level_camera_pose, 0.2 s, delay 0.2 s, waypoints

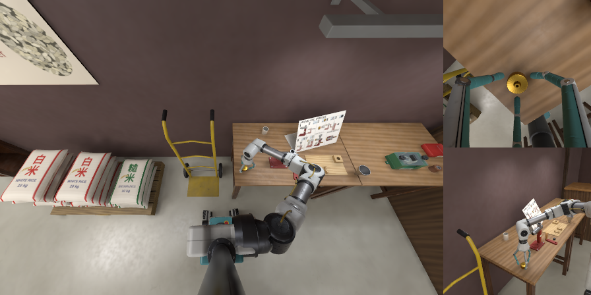R 183 1140 443, 0 100 0, 35 0 -94, 68, tips 0 -41 200, 35 20 200, -35 20 199. Base. Camera 1167, 0 88 48, 100 0 0
R546785361500600500535500406068t500500500i500500500m500500500 B500500500

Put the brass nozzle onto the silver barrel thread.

R546788361500600501534501406069 B500501500
